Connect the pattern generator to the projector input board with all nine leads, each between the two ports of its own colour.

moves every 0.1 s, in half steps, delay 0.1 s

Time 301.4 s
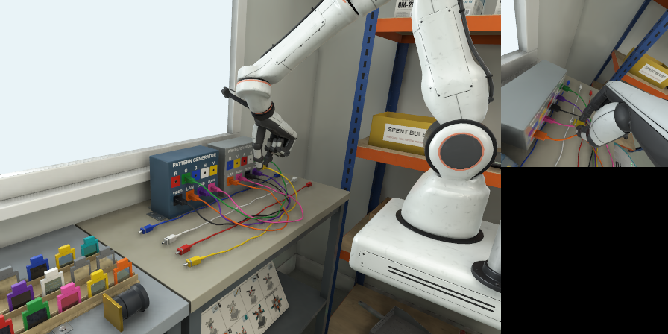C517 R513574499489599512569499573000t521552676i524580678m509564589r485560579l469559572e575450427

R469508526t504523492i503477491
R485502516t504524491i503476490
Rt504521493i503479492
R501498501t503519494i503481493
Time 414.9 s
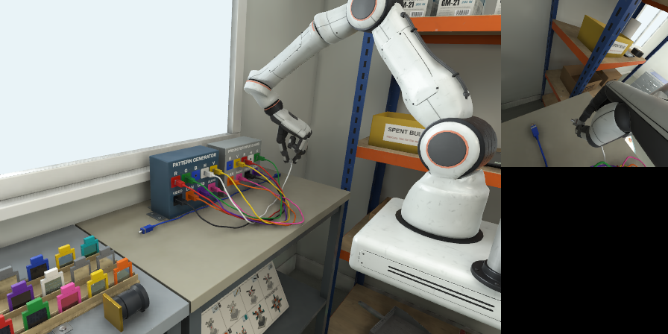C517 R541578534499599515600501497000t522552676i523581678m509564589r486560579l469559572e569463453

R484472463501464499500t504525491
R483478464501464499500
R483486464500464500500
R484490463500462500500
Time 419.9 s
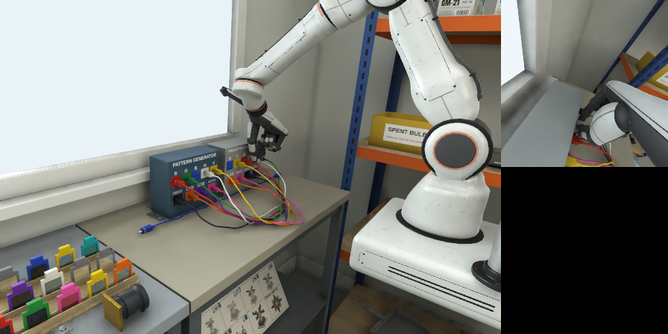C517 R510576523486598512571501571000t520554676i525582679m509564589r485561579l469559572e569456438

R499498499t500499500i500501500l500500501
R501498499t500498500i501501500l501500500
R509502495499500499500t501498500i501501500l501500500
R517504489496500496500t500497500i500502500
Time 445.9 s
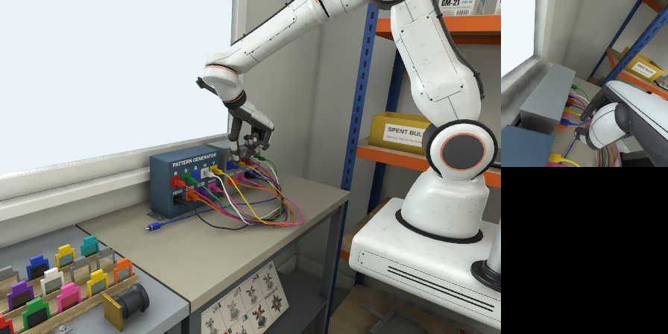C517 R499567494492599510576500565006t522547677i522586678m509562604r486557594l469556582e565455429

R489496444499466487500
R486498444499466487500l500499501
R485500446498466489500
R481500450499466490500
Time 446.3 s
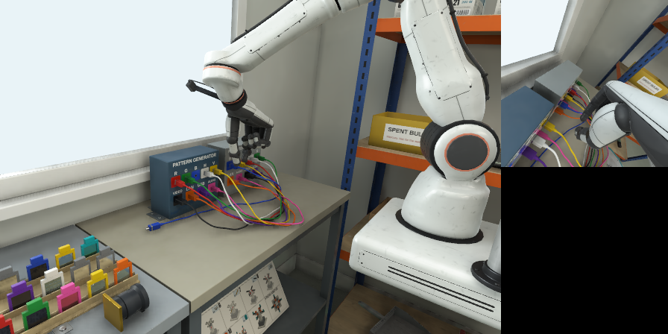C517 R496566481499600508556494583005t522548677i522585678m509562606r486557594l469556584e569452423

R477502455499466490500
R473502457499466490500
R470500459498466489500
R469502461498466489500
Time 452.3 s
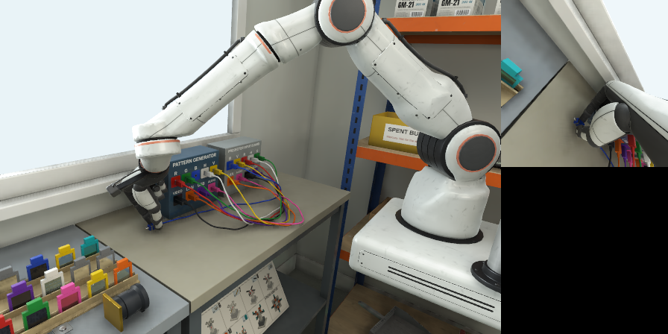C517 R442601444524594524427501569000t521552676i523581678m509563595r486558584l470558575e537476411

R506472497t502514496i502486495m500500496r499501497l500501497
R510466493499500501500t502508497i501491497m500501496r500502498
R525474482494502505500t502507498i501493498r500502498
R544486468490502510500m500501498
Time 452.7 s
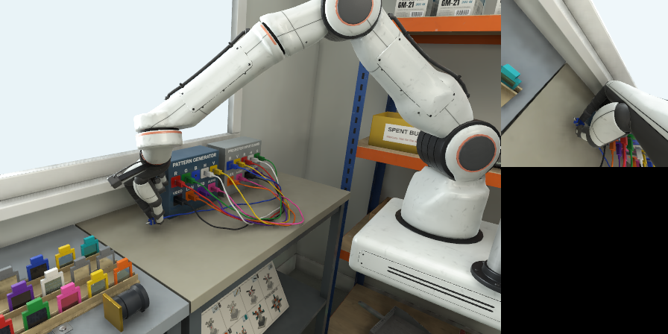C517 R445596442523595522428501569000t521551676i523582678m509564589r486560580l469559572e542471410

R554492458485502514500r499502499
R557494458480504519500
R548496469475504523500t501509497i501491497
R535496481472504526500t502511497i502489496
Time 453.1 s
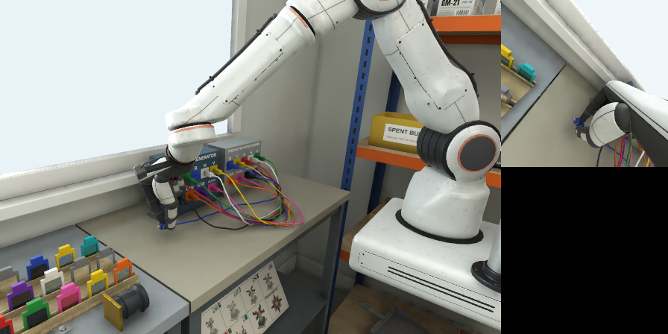C517 R454595433511599510429501570000t522551676i523582678m509564589r485561579l469559572e550463410

R523496492475504523500t502513497i502487496
R517498495480504519500t502514496i502486495
R516502496484504515500t502516495i502484495
R511508498490502510500t502514495i502485495
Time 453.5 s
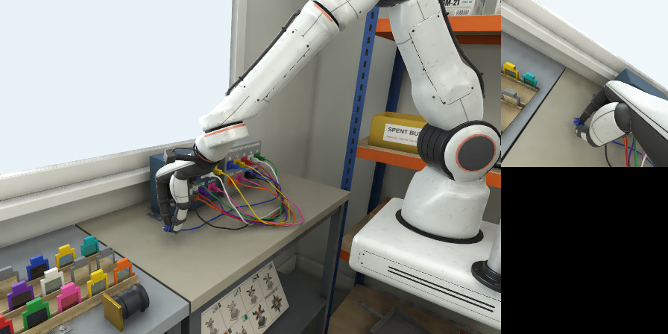C517 R458595430495600493431501572000t522552676i523582678m509564589r485561580l469559572e560456412

R506512500494500505500t502508497i501491497
R503516500t502506498i501492497
R503516500t502507498
R503516500i501493498
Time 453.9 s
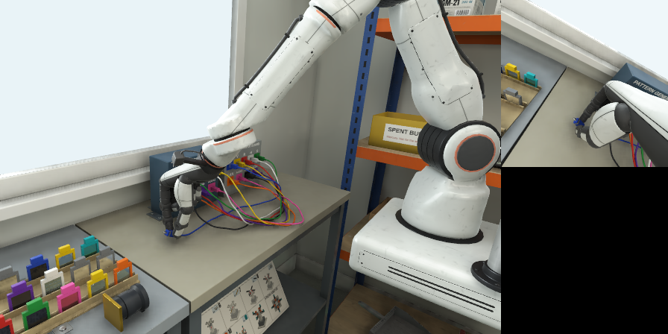C517 R459598429491599489431502572000t522551676i523581678m509564589r485561580l469559572e560456413

R501514501
R501514501
R503510500
hold
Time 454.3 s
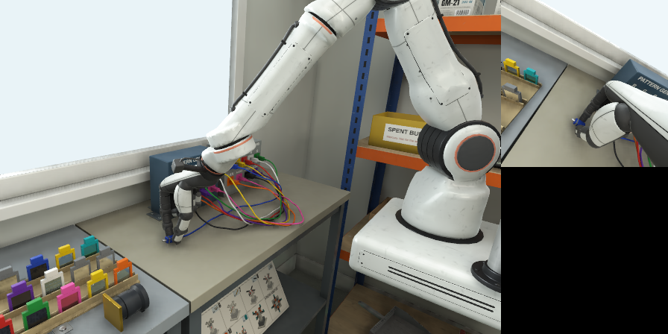C517 R458601429491599490431501572000t523551676i523582678m509564589r485561580l469559572e557458413

Rt500509498i501492498
Rt501511497i502490497
Rt501512496i502488496
R501498501t501513496
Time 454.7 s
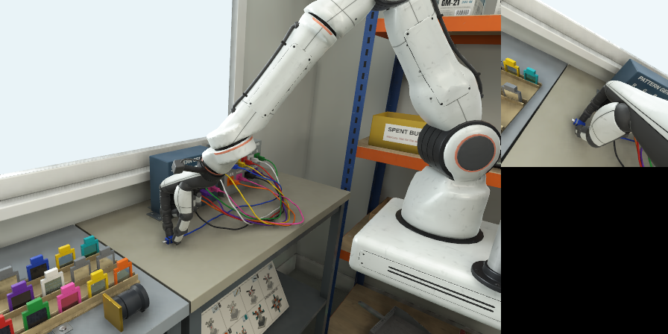C517 R459601429491599490431501572000t523551676i523582678m509564589r485561580l469559572e557458413

hold
Ri502488496
hold
Rt500508498i501493498
Rt500501500i500499500
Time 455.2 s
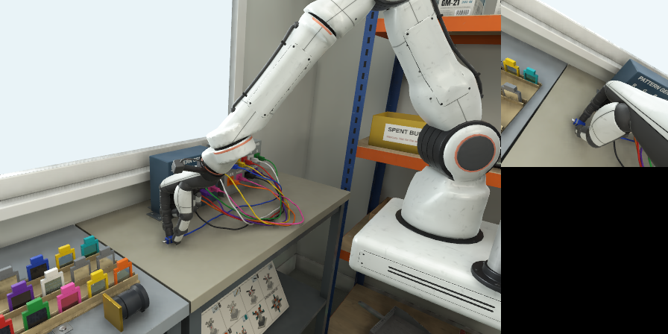C517 R459601429491599490431502572000t523552676i523581678m509564589r485561580l469559572e557458413

Rt500499500i500501500
Rt500499500i500502500
Rt500498500i500502500
Rt500498500i499503500r501500500l499500500
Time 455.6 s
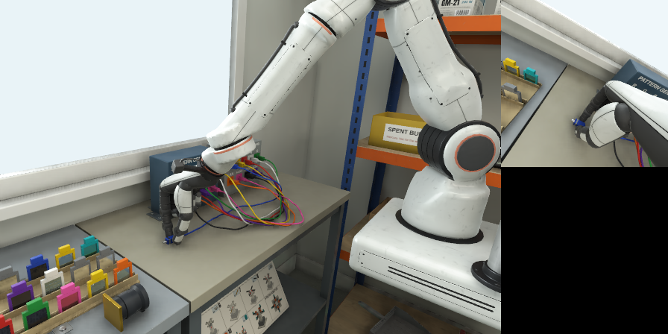C517 R458601429491599490431502572003t523549677i523583678m509564589r485561580l469559572e557458413

Rt500497500i499504500
hold
Ri499503500
hold
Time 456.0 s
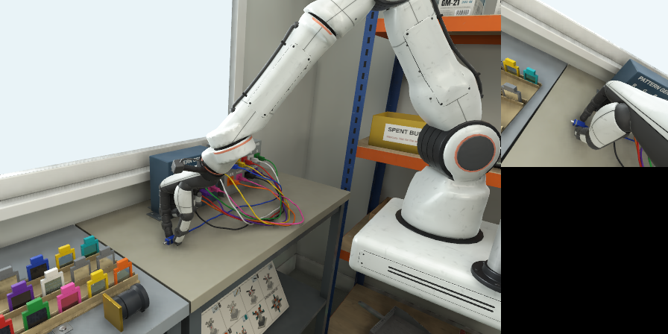C517 R458601429491599490431502572007t522547677i522586678m509564589r486561580l468559572e557458414

hold
Rr499500500l501500500
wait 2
R503502500
R503506500
Ri500501500
hold
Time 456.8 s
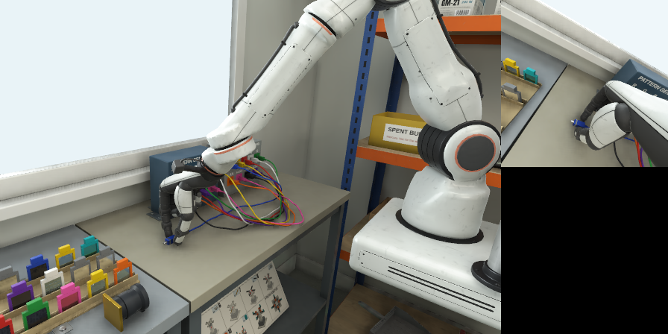C517 R458601429491599490431501572008t522546677i522587678m509564589r486561580l468559572e557458414

hold
Rt499504500i500496500m499498517r500496514l502496513
hold
Rt499505500i501495500
Rt499506500i501494500
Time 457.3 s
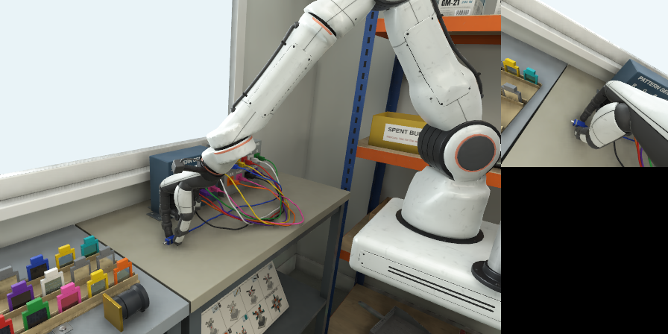C517 R458601429491599489431502572004t522548677i522585678m509561604r486557592l470555584e557458413

Ri500495500m500500501
Rt500503500i499500500
Rt500510497i501491497m500500498r500500499l500500498
Rt501520493i503483493m500499495r500500496l501500496
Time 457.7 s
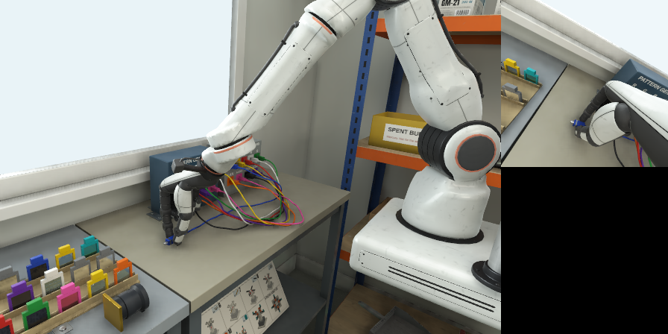C517 R459601429491599489431502572002t522549678i522582679m509562606r486557593l470555585e557458413

Rt502527489i504476490
Ri504478491m500500495r500500496l501501496
Rt502526490i504478491m500500495r500500496l501501496
Rt502526491r500501496
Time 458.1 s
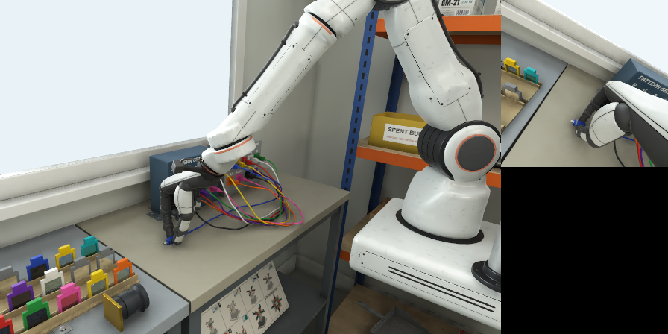C517 R459601429492599489431502572000t522551676i523580677m509562600r486557589l470556580e557458414

Rm500500496r500501496l501501497
Rm500500496r500501496l500501497
hold
R501496501m500500496r500501496l500501497
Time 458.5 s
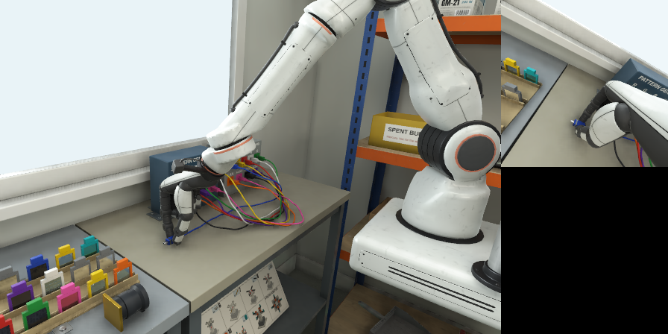C517 R459601429491599489431502572000t522551676i523580677m509562595r486558584l470557576e557458414

R501482501m500500496
R503462503500504500500t501523492i503480492m500501496r500501497l500501498
R508448506500508500500t500516495i502487496m500501497r499502498l500501498
R512446510499516501500t500513496i502489497m500502498l500501499
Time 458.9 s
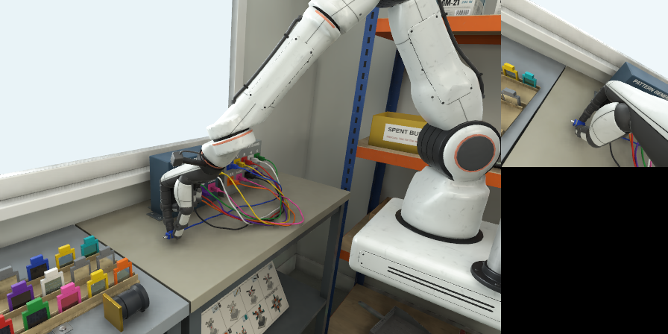C517 R459596430491599489433502574000t522551676i523580678m509563590r486559580l469558573e560456413

R519456515500526500500t501516495i502486495r499502499
R523462519500532500500t501518495i503483494
R525462521500536500500t502520493i504480492
R526462522500538500500t502523492i504478491
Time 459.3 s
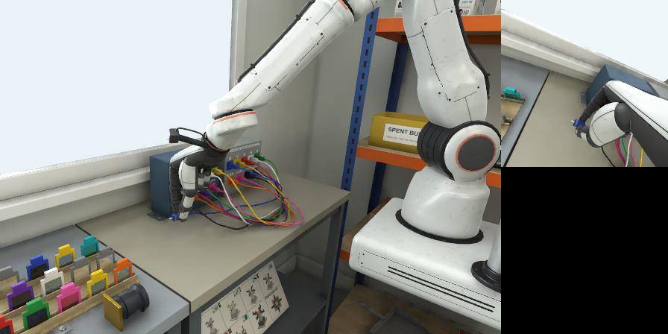C517 R462586433488599491449501586000t522551677i523581678m509564589r485561579l469559572e567452412

R526462522500538500500t502525491i504476490
R526464522501538499500
R526464522501538499500
R526468522499538499500
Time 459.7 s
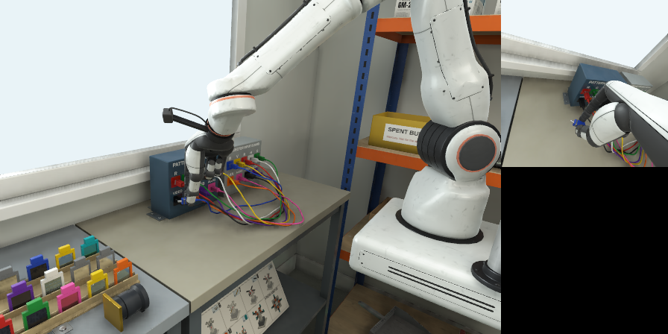C517 R467578438485599496476501597000t522552676i524581678m509564589r485561579l469559572e571450411

R526470525499538499500
R527476526500538500500
R527480526501538499500
R527486526501538499500
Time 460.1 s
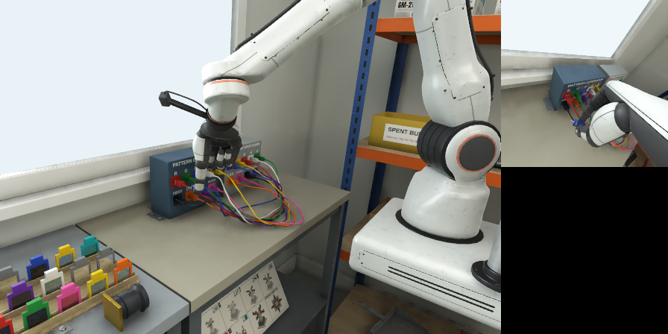C517 R474572444484599500508501600000t522552676i524581678m509564589r485561579l469559572e572450412

R527492526500538500500
R529496528500540500500
R529500528501538499500
R529504528501538499500
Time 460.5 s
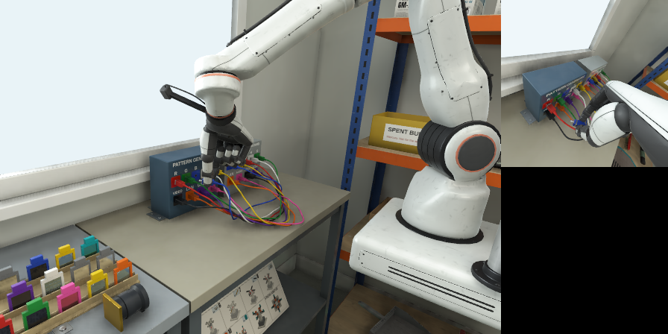C517 R479570450485599505534501594000t522552676i524581678m509564589r485561579l469559572e570451412

R529506531500538500500
R521508535500536500500
R510510543500536500500
R488514549500530500500
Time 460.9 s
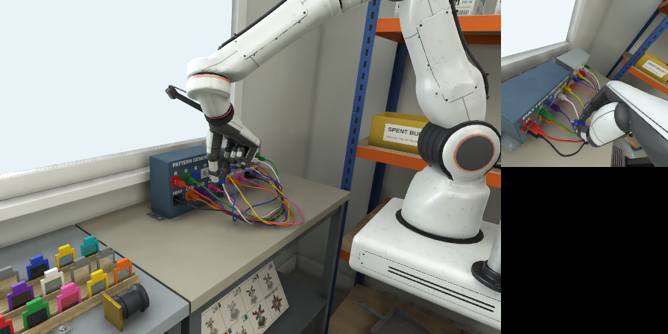C517 R484572457486599509559501581000t522552676i524581678m509564589r485561579l469559572e566453414

R466516551500518500500t503525491
R459514544
R469510531
R482504516
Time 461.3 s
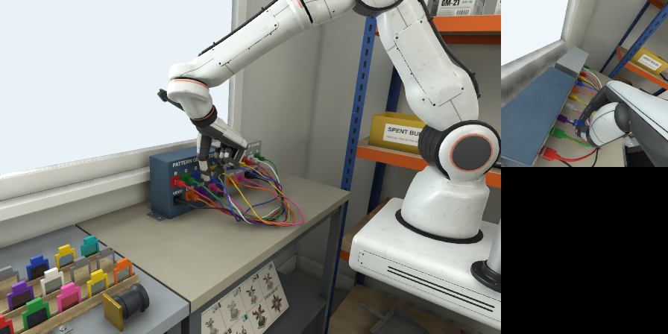C517 R476576467488599510568501573000t522552676i524581678m509564589r485561579l469559572e555460419

R496498507501500501500
R501496501t503522493i503479492
Rt502514495i501486495m500500499r500501499
Rt502511497i501489497
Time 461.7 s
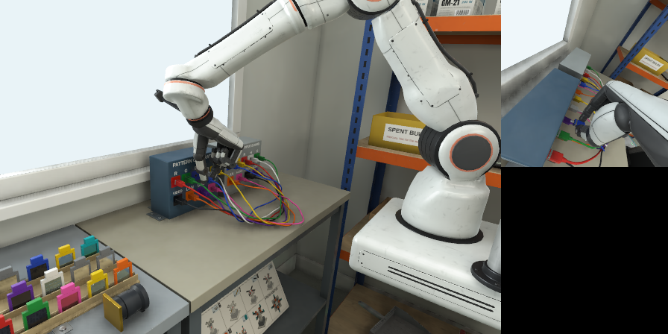C517 R475576468488599511568501573000t522552677i524581678m509564589r485561579l469559572e553461420

hold
Rt501512497
R500498503m500500501
R494498508500502500500
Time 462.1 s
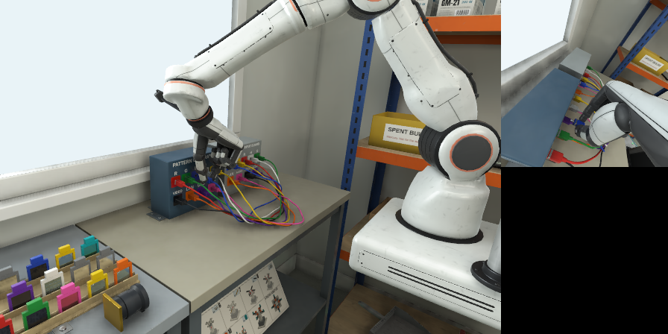C517 R475576468488599511568501573000t523551677i523581679m509564588r486561579l469559572e553461420

R487500512500506500500
R487500512
R490498510500502500500t500513496i502487495
R493496507t500514495i502485494
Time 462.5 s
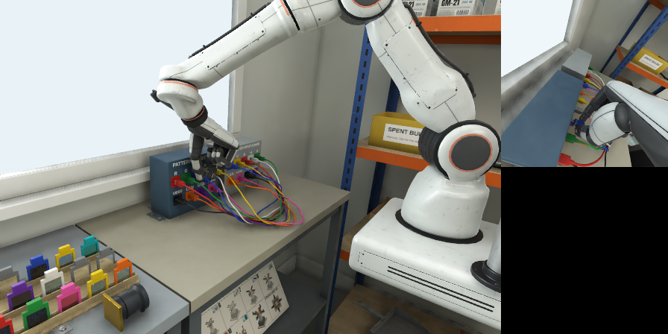C517 R472576471488599511570500571000t523551677i523581679m509564589r486561579l469559572e550464421

R494498505t500511497i502488496
R496498507t500511496
R497498506i502489496
Rt502513496i502487496
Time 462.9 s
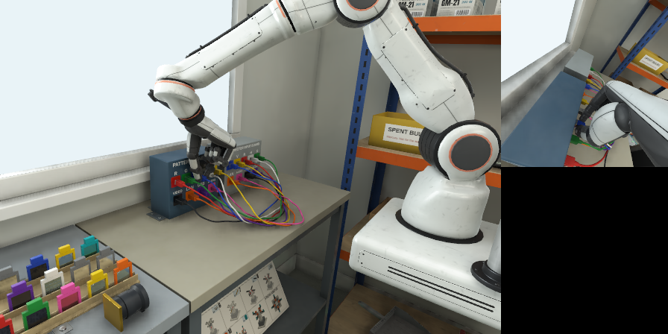C517 R470576472489599511570500571000t522551677i523581678m509564589r486561579l469559572e548465422

Rt502516495i502484494
Rt503518494i503482493
Rt503520493i503479492
Rt504523492i504477491
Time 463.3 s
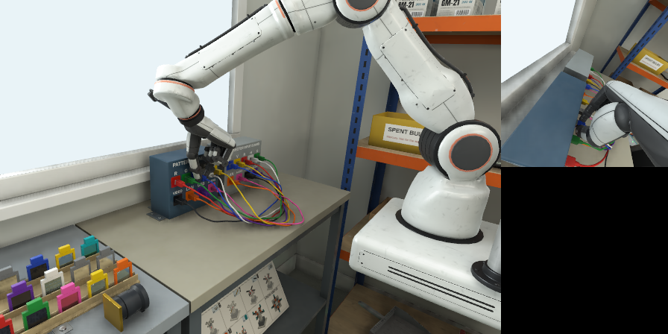C517 R470576472488599511570500571000t521552676i523581678m509565589r486561579l469559572e548465422

Rt504525491i504476490
R500498503500502503500
R500498503500504503500
R498496504503506503500
R497496506503508503500
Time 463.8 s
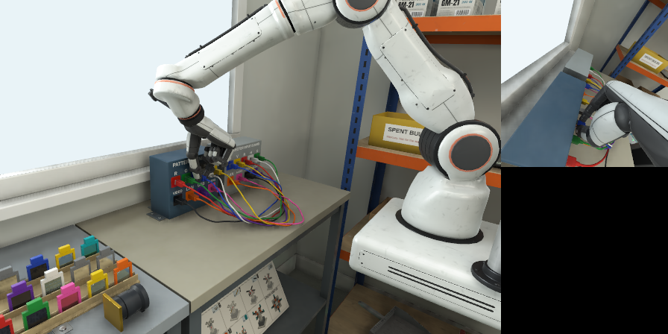C517 R470576472488599511572501569000t521552676i523581678m509565589r486561579l469559572e548465422

R496498507503506503500
hold
hold
R496496504501502504500
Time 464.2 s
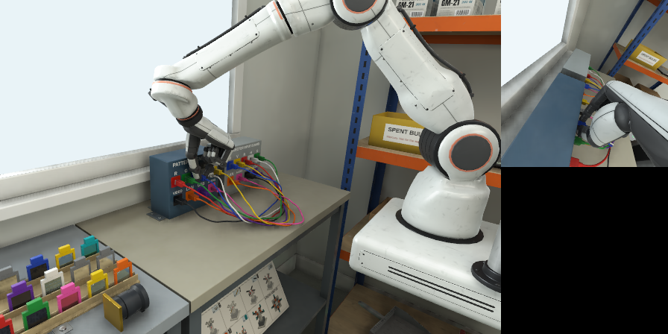C517 R469576473487598513574501567000t520552676i523581678m509565589r486561579l469559572e547466422

R496496504503504506500
R497496506504504504500
hold
Rt507524492
